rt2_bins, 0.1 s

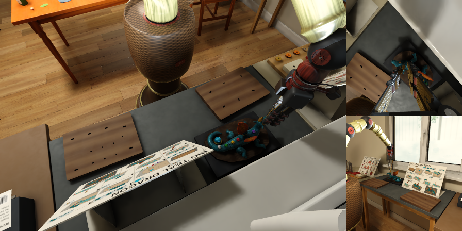R 733 1 159, 0 0 -100, 62 -78 0, 21. Camera 806 -441 694, -43 27 -86, 56 83 -2

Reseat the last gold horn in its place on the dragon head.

0 128 118 139 128 128 128 138
